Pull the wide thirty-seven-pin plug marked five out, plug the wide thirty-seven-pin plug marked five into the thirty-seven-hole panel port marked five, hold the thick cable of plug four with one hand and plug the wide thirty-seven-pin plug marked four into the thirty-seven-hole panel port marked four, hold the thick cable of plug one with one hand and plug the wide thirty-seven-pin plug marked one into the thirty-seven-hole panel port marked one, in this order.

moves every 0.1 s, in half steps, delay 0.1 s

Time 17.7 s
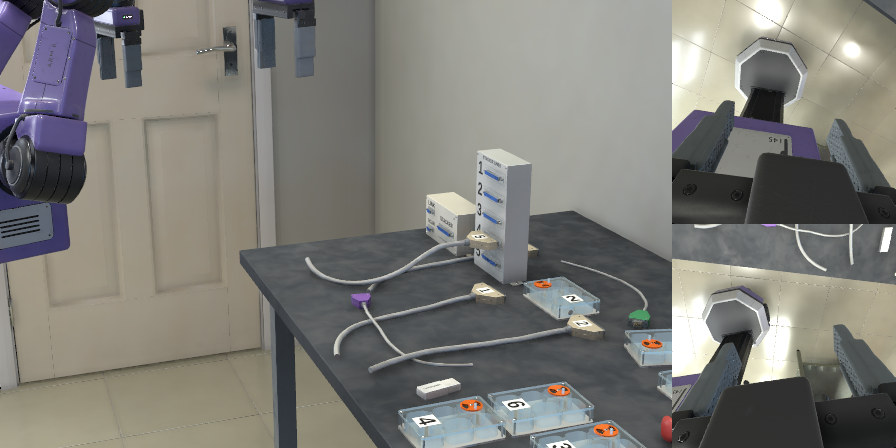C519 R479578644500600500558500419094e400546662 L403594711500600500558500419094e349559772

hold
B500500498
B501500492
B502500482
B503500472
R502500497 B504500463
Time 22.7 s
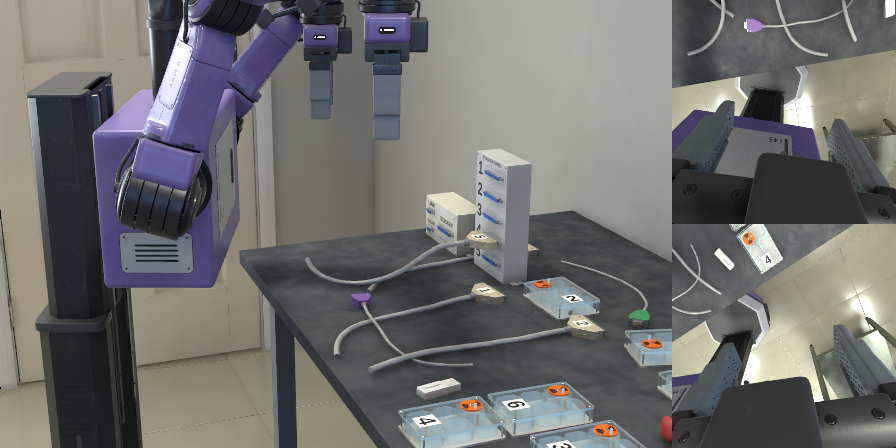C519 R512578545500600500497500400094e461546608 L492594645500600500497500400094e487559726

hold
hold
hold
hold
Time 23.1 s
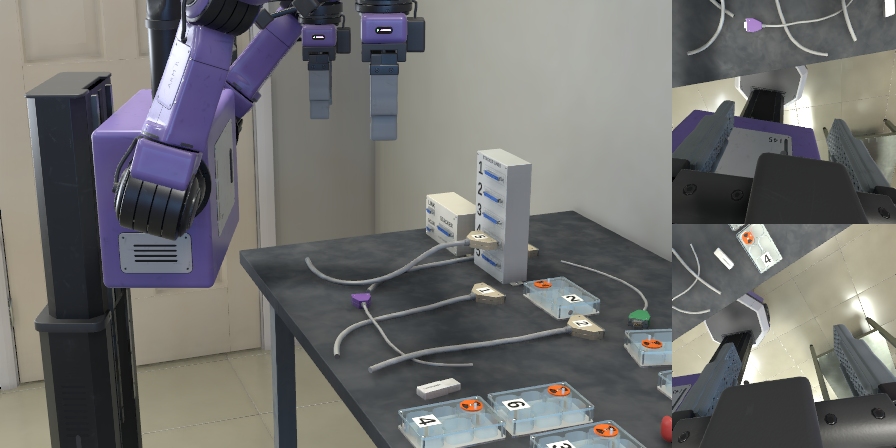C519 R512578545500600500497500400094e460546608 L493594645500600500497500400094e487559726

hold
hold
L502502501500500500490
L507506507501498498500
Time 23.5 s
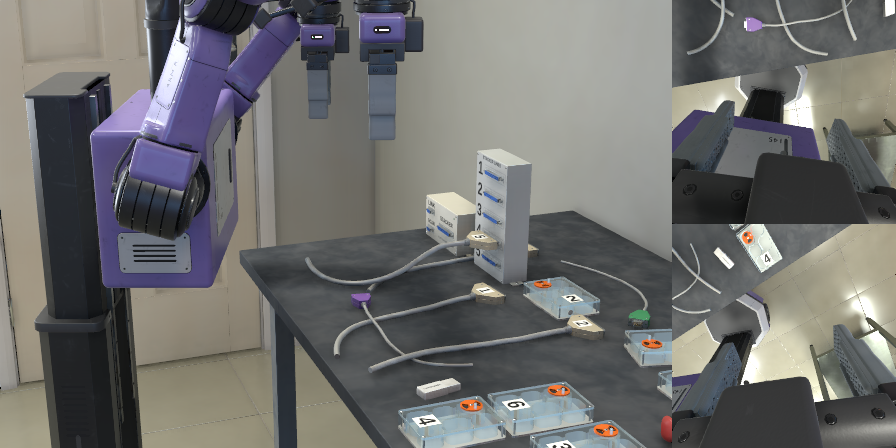C519 R512578545500600500497500400094e460546608 L492594645500600500497500400094e487559726

L515516514500498496500
L531530527500496493500
L546546539502492489500
L565562554502490485500
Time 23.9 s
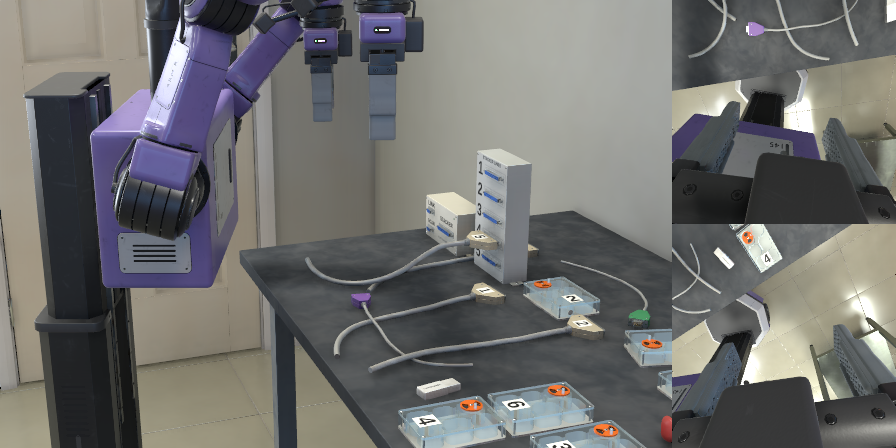C519 R512578545500600500497500400094e460546608 L494596646502600500498500400084e488560728

L575574564505488482500
L581580570503488481500
L582582572503486481500
L584584573503486481500
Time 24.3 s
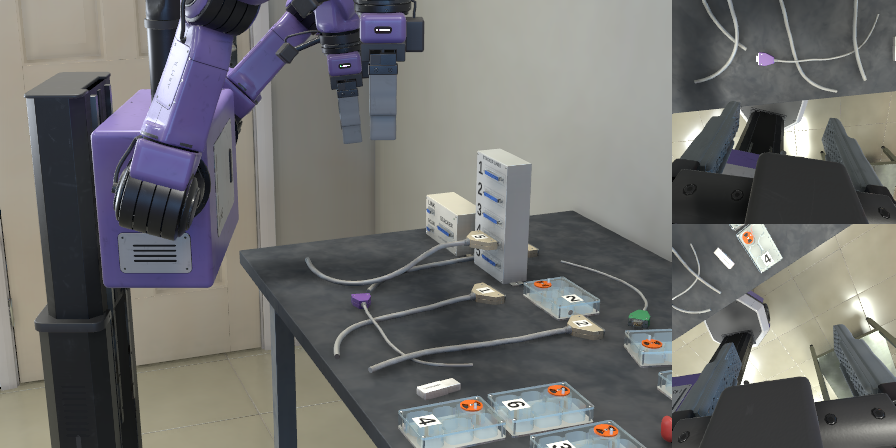C519 R512578545500600500497500400094e460546608 L508609657512599502505502400084e491565740

L584584573504486479500
L584584573504486479500
L582582572504486479500
L582582572504486479500
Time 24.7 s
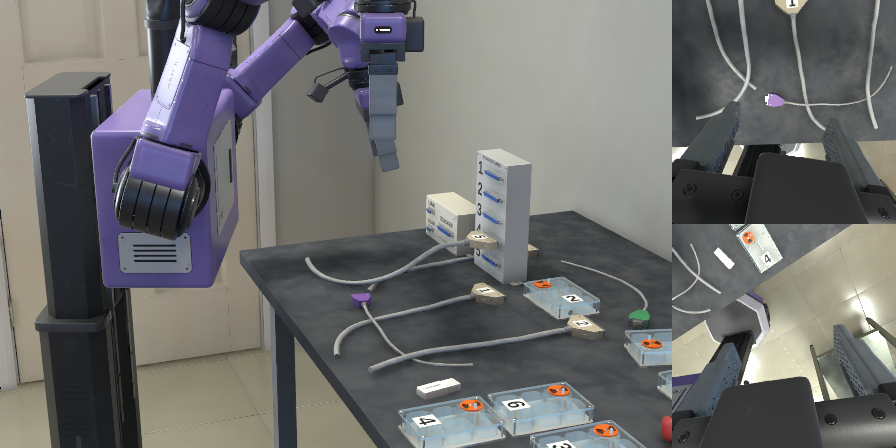C519 R512578545500600500497500400094e460546608 L520621667522597505512502401084e492570747

L584582573504486479500
L584582573504486479500
L584582573504486479500
L584580573504486479500
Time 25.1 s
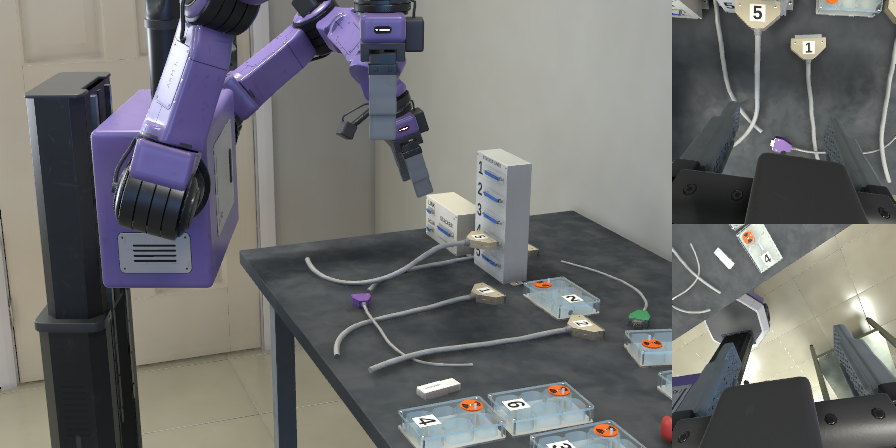C519 R512578545500600500497500400094e460546608 L534635679532594509521502402084e492576755

L582580572504488479500
L576572567503488481500
L565564558502490482500
L550546544502492485500
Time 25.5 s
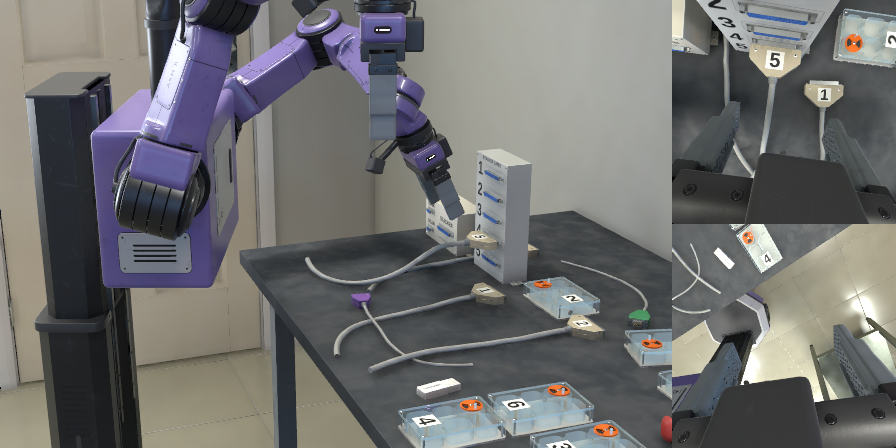C519 R512578545500600500497500400094e460546608 L548649691542590513528501404084e493583759

L534532529502494489500
L519516515
hold
L503500502
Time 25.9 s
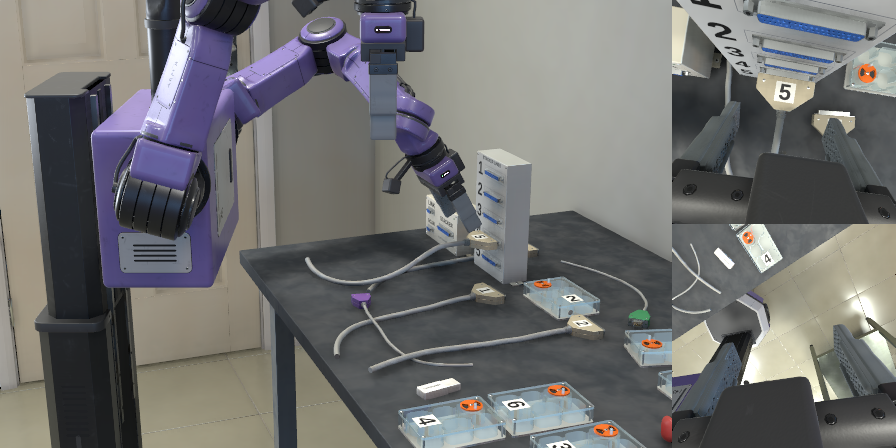C519 R512578545500600500497500400094e460546608 L555655697547587516532500405084e494586761

hold
hold
L503506502
L508516503
L516530505
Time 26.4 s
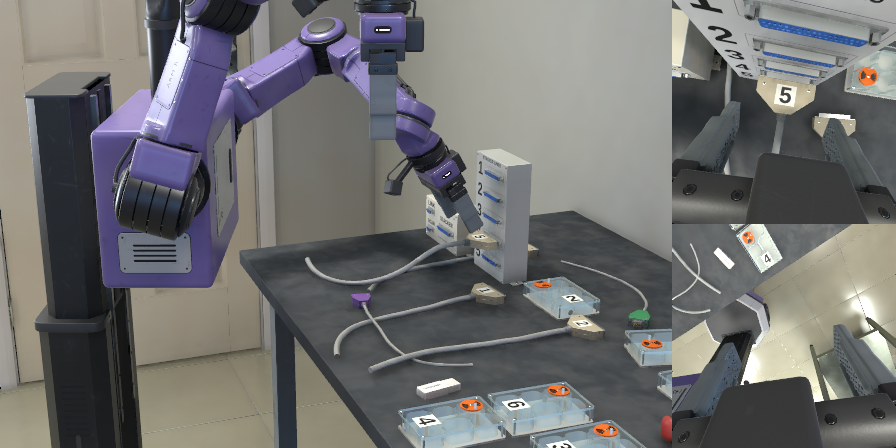C519 R512578545500600500497500400094e460546608 L555656697547587516532500405084e494586761

L522542507e514524497
L523548508e517530496
L525548509
L521542508
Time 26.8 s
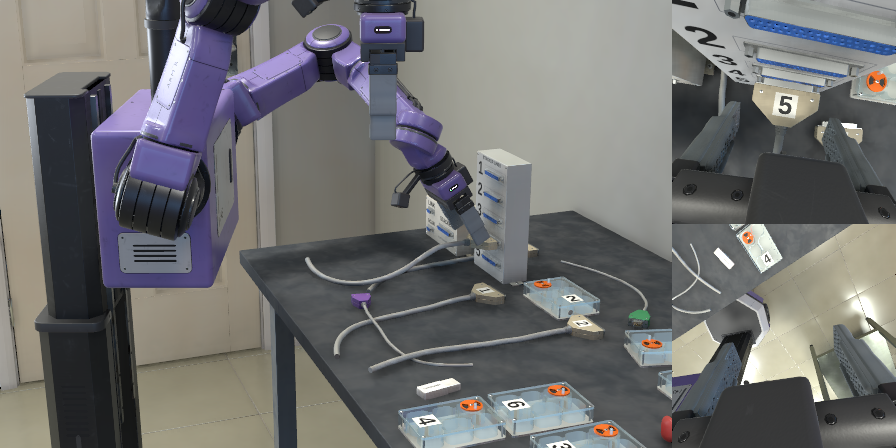C519 R512578545500600500497500400094e460546608 L559662698547587516532500405084e496589761

L517534506
L511522505
L508514503
hold
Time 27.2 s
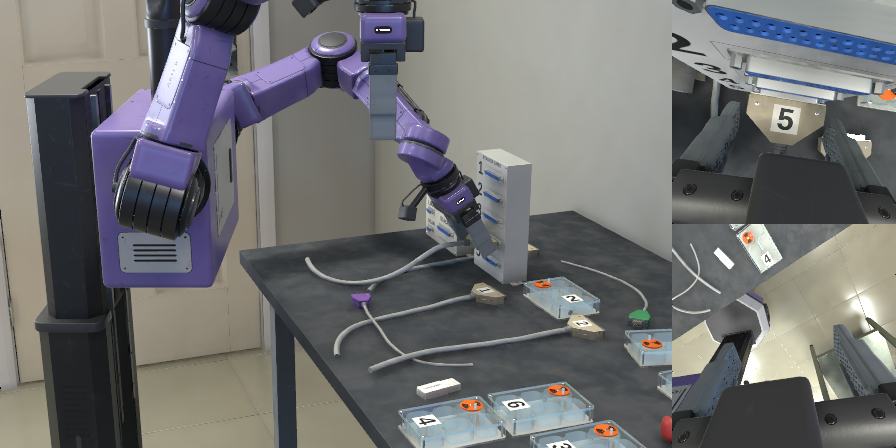C519 R512578545500600500497500400094e460546608 L562668699547587516532500405084e498593760

L502504501
hold
L500500500500498500460
L500500500500498500460
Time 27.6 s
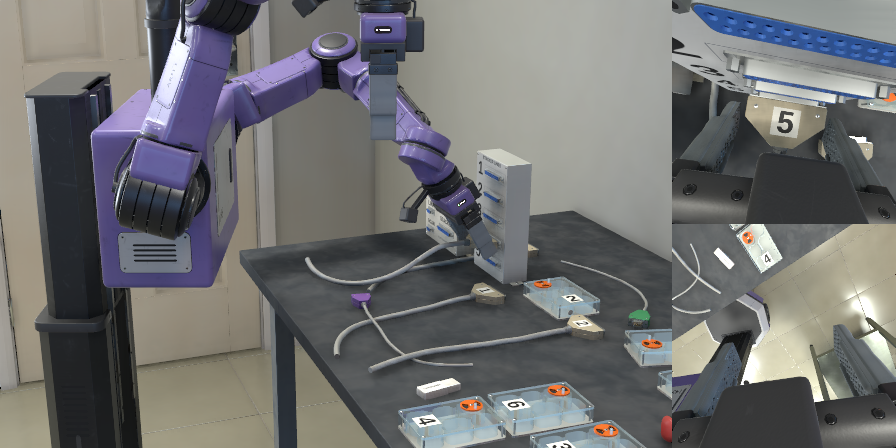C519 R512578545500600500497500400094e460546608 L562669699547587516532500405084e498593760

L500500500500500500460
L500500500500500500490
L500500500500500500490
L500500500500500500490
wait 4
L494498498
L489494495499500502500
L483492494501496503500
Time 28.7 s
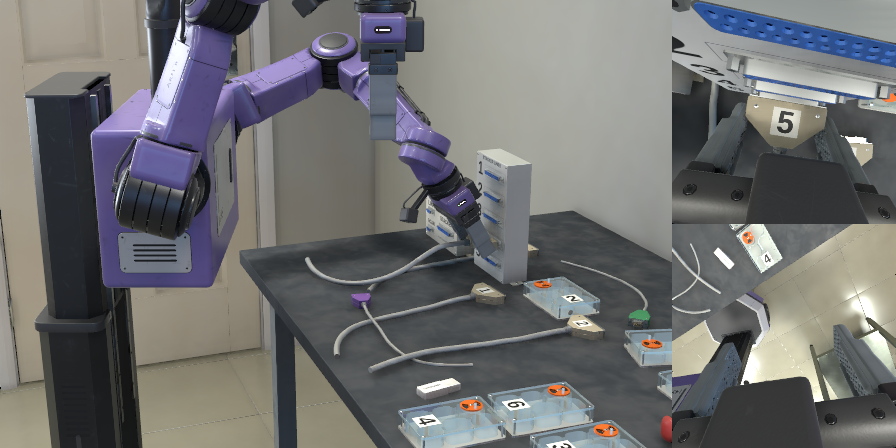C519 R512578545500600500497500400094e460546608 L562669699547587516532500405069e498593760

L479492492500494504500
L477490492501500503500
L475490491499506502500
L473490490499502502500
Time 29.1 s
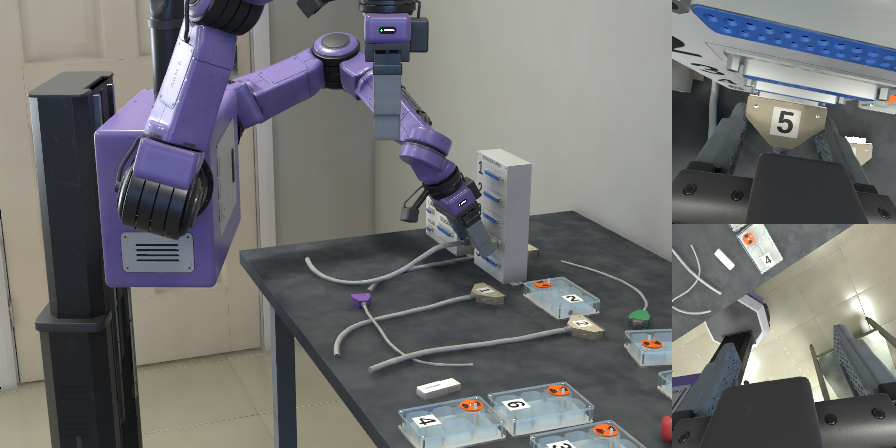C519 R513579546500600500497500400094e460546608 L562668699546587516533500406069e498593760

L474490488499496502500
L471490489499496502500
L471492489499502502500
hold
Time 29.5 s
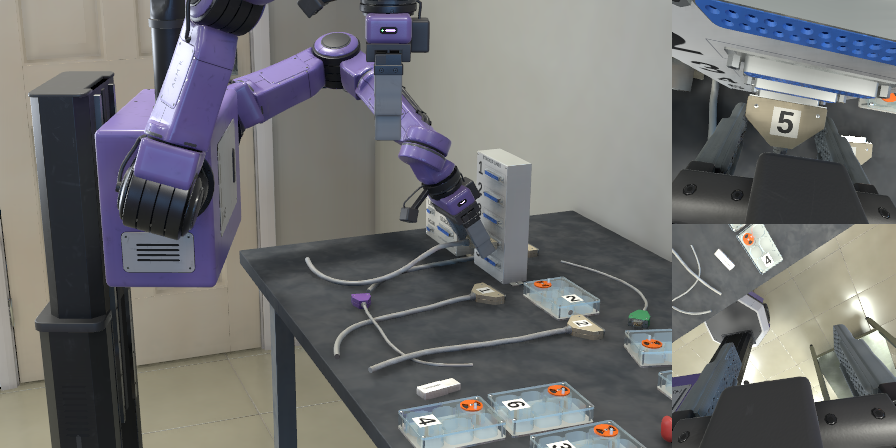C519 R513579546500600500497500400094e460546608 L562669699546587517534500406069e498592760

L471494489500502500500
L481494493500500500500
hold
hold
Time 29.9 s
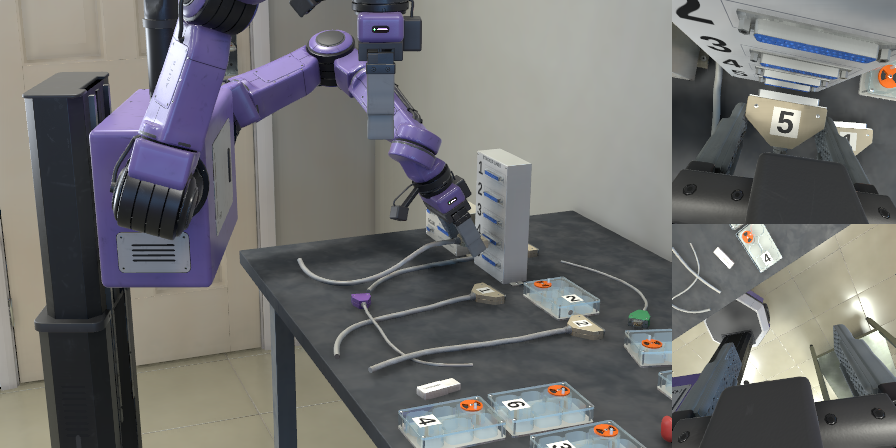C519 R511578545501600500497500400094e460546608 L557667698547587516532500405069e497592760

hold
hold
R494498498 L497498498
L498502499
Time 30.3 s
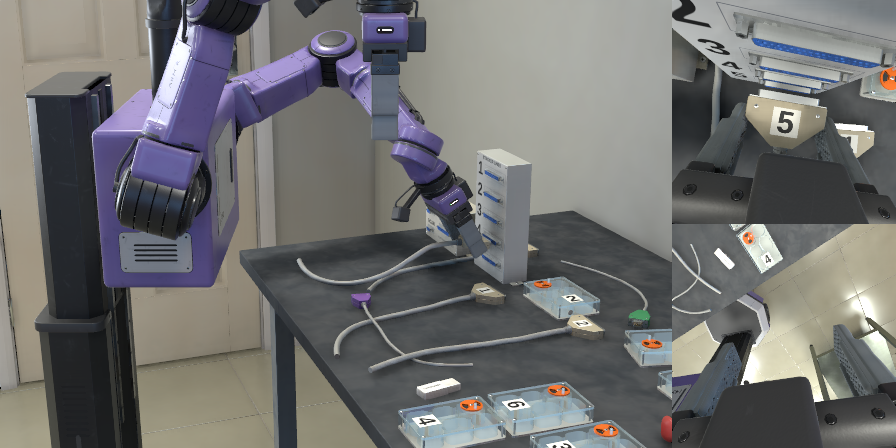C519 R512578545500600500497500400094e460546608 L558668698546587516532500405069e497592760

R502500501 L500512500
L502526501
R502500501 L500540500501500498500
L502548501
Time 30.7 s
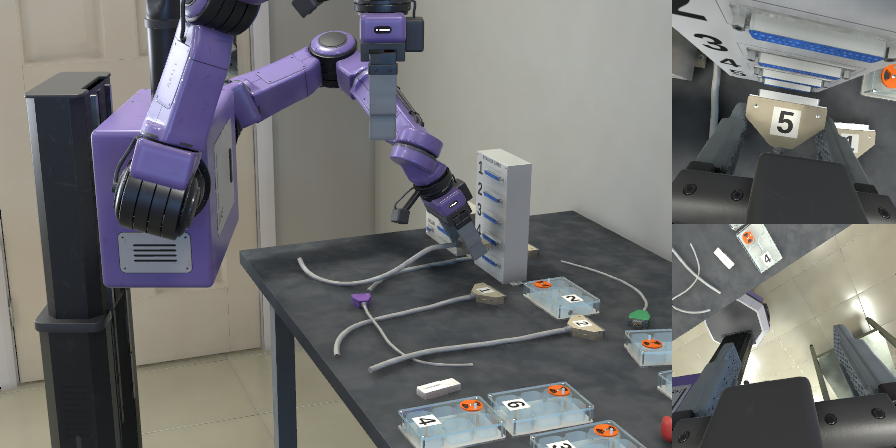C519 R512578545500600500497500400094e460546608 L558669698546587516532500405069e498593760

L503548502
L507538504
L508524503
L506510502
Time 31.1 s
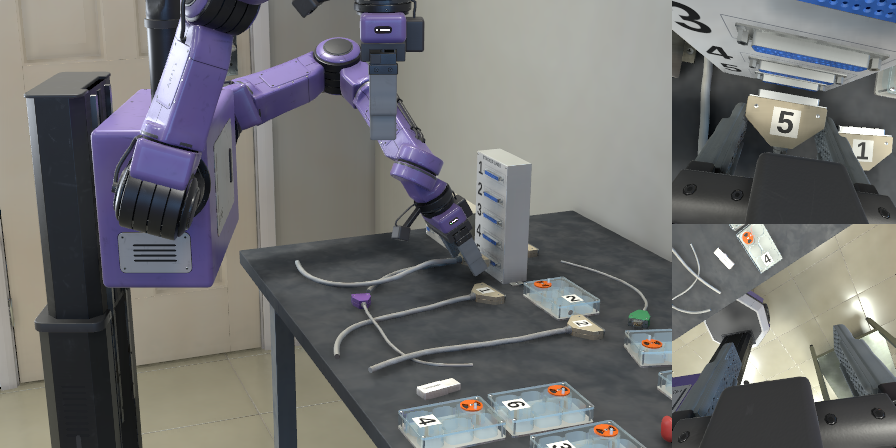C519 R512578545500600500497500400094e460546608 L559677698547587516532500405069e500596759

hold
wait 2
L502500501501500498500
L503500502
L505502503
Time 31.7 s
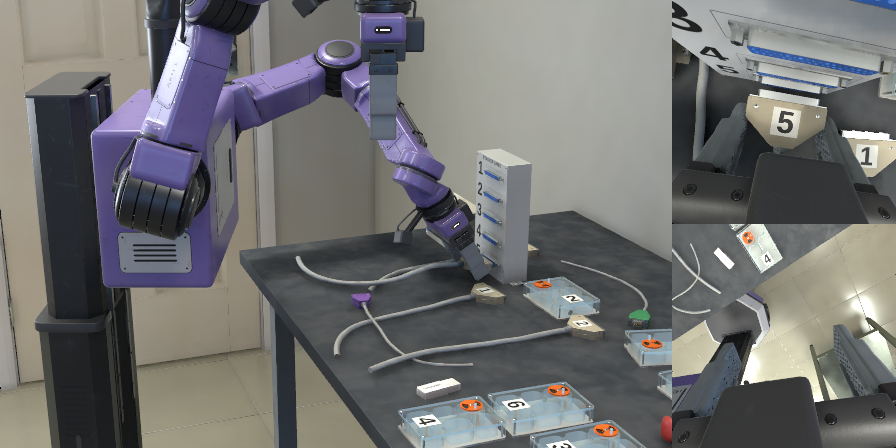C519 R512578545500600500497500400094e460546608 L559679698547587516532500405069e500597758

L508500503499500497500
L510502504
L510500504
hold
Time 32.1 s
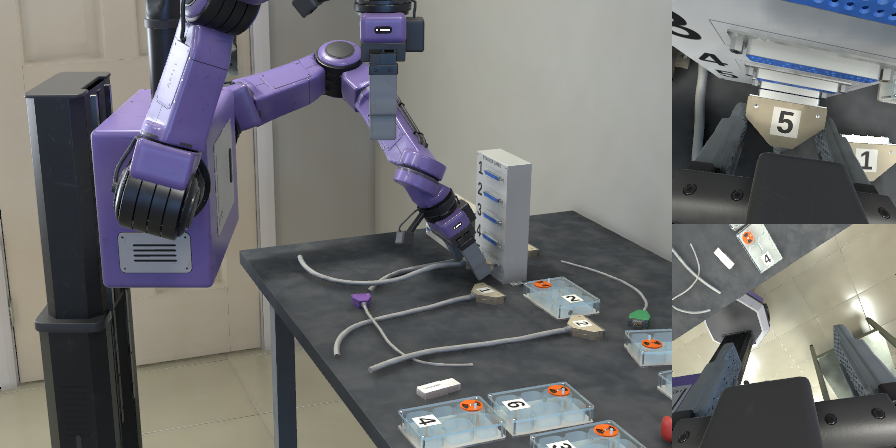C519 R512578545500600500497500400094e460546608 L560679699548586516532500405069e500597758

L507502504
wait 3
L510504504501500498500e502510501
R502500501 L515506507
L519508507502496497500
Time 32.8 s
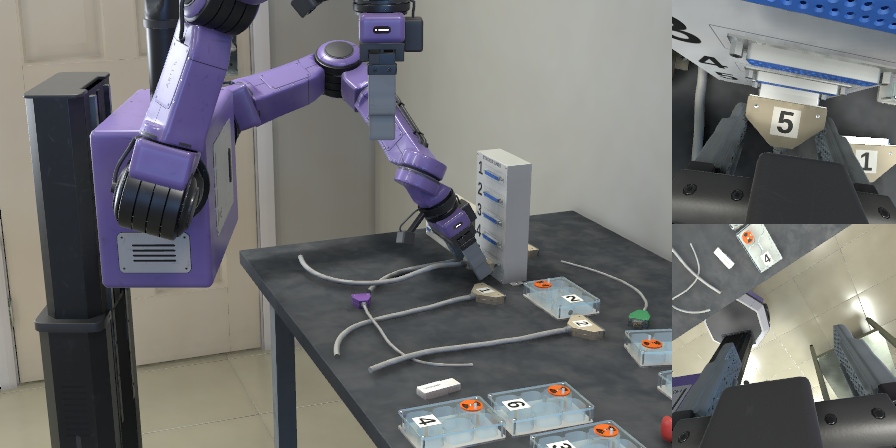C519 R512578545500600500497500400094e460546608 L561679699548586516532500405069e500597759

L525510509502494497500
L527510510502500497500
L527512513501506498500
L527510513501504498500
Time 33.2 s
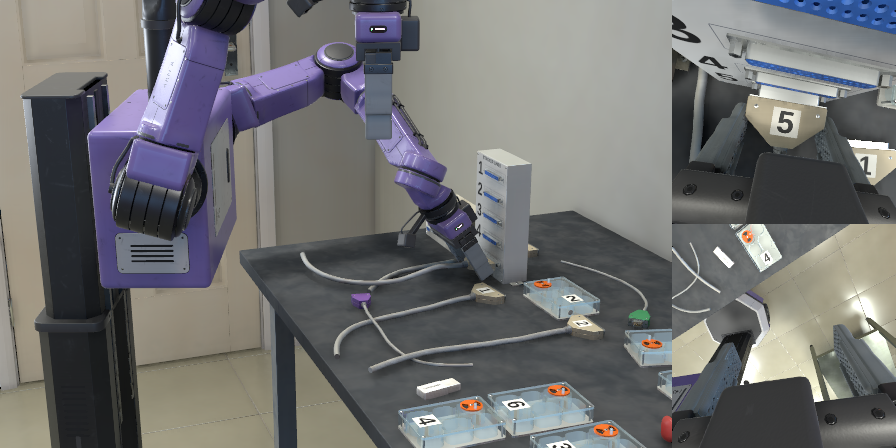C519 R511578545501600500497500400094e460546608 L561679699549585518534500406069e501598758

L529510511501496498500
L529510511501496498500
L527510513501500498500
hold
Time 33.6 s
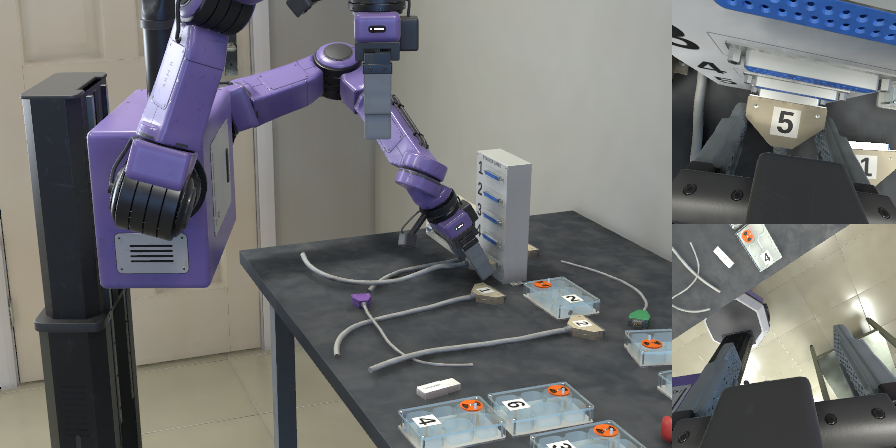C519 R511578545501600500497500400094e460546608 L562679699549585517533500406069e500598758

hold
L524510511500500500500
L519508507
L511504505499498502500
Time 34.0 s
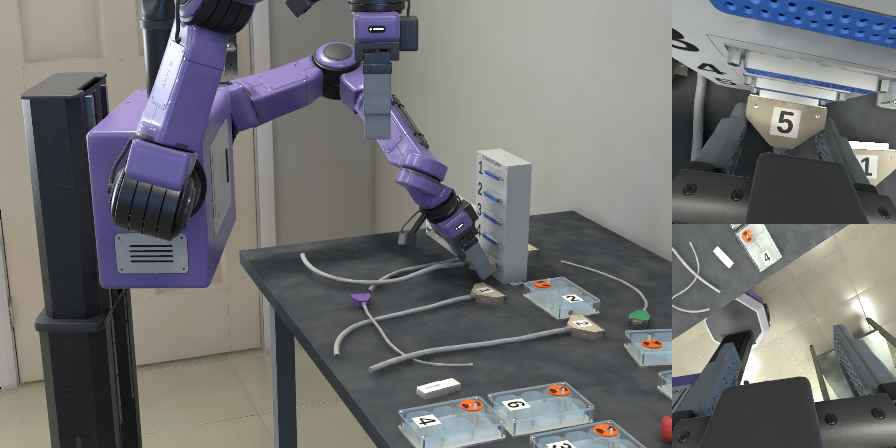C519 R510578545501600500497500400094e460546608 L562679699549585516532500405069e500598758

L503500502
L499498502499500502500
L496498500499500502500
hold
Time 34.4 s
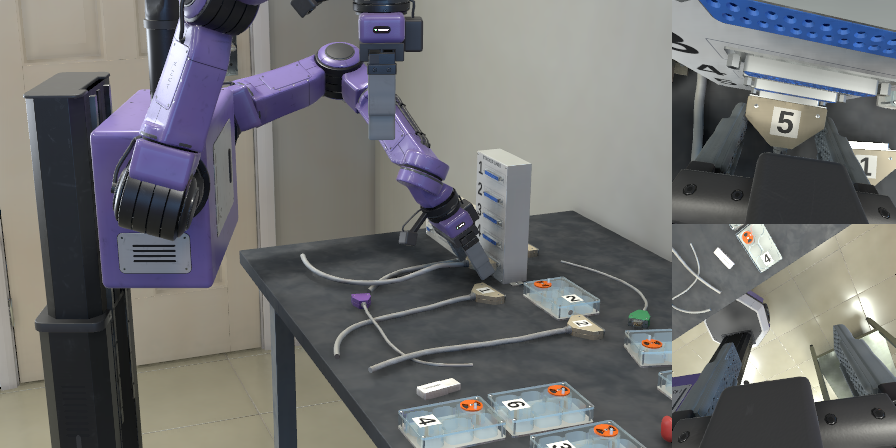C519 R512578545500600500497500400094e460546608 L562679699548586516532500405069e500598759

L497498498
hold
hold
L506502502501500498500
L516506505500500496500
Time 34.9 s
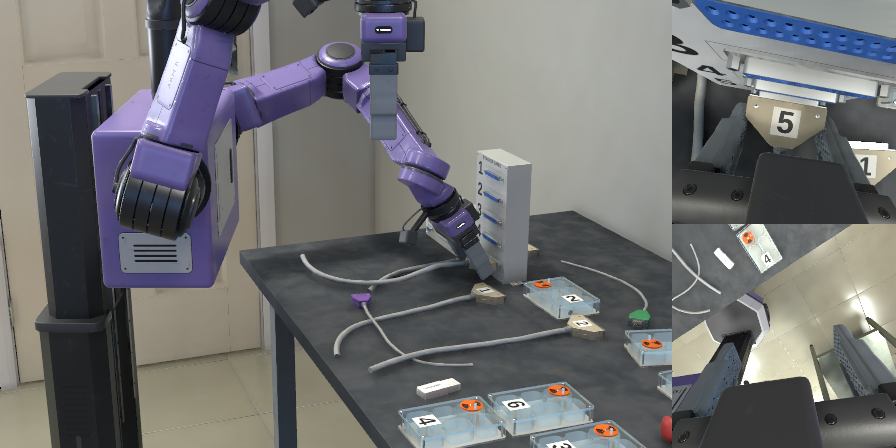C519 R512578545500600500497500400094e460546607 L562679699548586516532500405069e500598759

L521510508
L527512510502500494500
hold
hold
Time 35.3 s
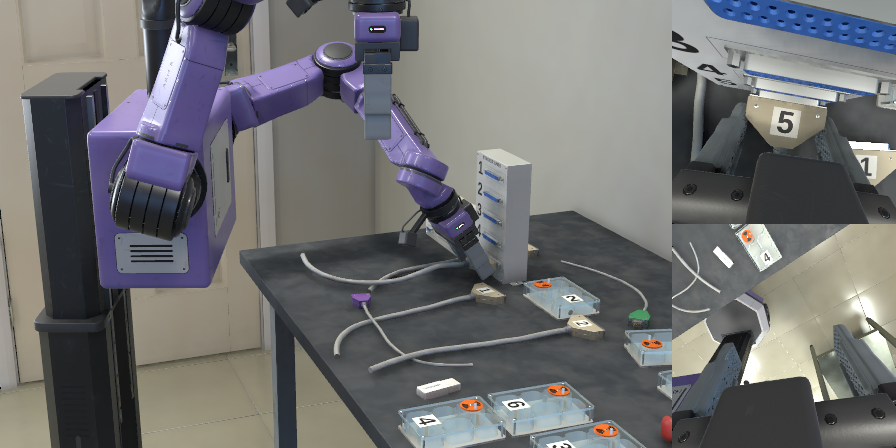C519 R510578545501600500497500400094e460546608 L562679699549585516532500405069e500598758

L522510510
L518508509500500500500
L510504506499500502500
R508502503 L503500502498500503500
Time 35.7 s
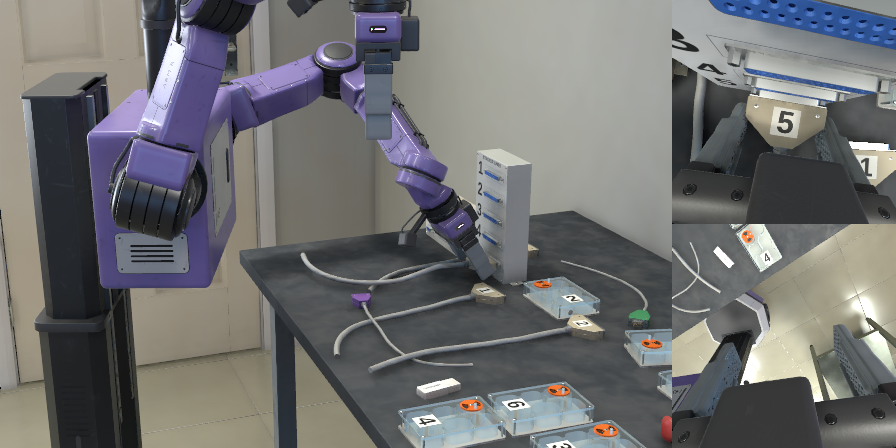C519 R511578545501600500497500400094e460546608 L562679699549585517532500405069e500598758

L497498501
R503500502 L496498500499500502500
L496498500
hold
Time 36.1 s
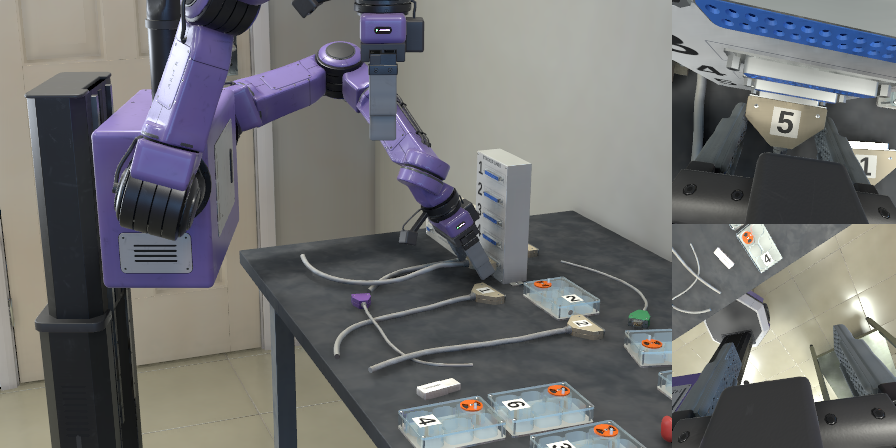C519 R512578545500600500497500400094e460546608 L562679699548586516532500405069e500597759

hold
L506502502501500498500
L514506504500500496500
R500500500 L522510507
L525512509502500494500
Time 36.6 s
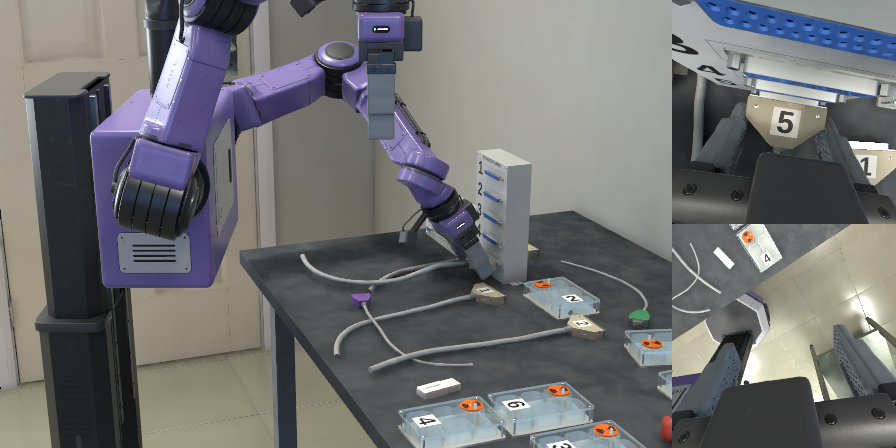C519 R511578545501600500497500400094e460546608 L562679699548586516532500405069e500597758

L527512510
hold
L522510510500500500500
L518508509
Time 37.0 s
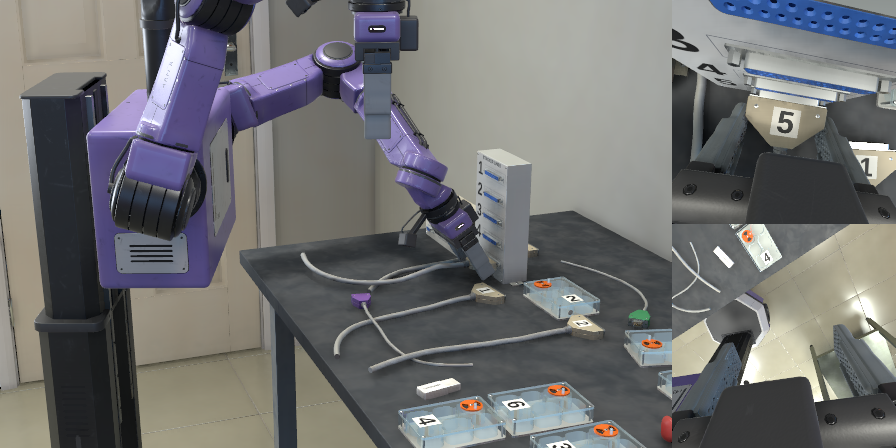C519 R510578545501600500497500400094e460546608 L562679699550585517532500405069e500598758

L510504506499500502500
R509502501 L503502502499500502500
L497498501498500503500
R503500502 L496498500
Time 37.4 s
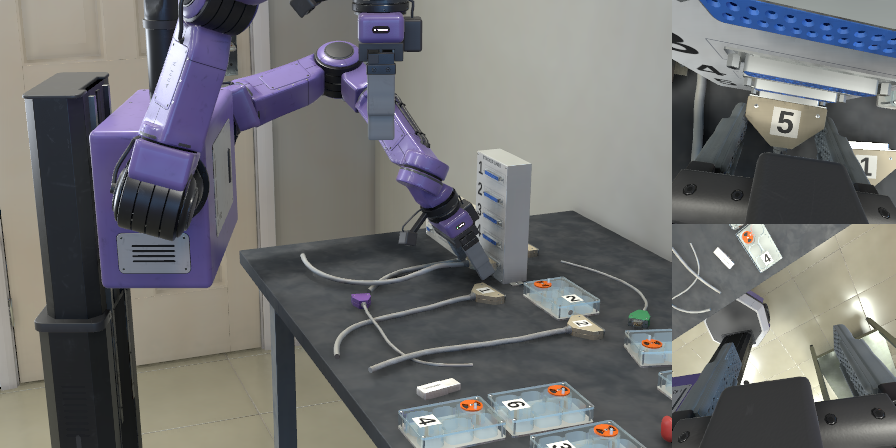C519 R512578545500600500497500400094e460546608 L562679699548586516532500405069e500597758

L494498498
hold
hold
R498500499
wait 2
L495498497500500500515
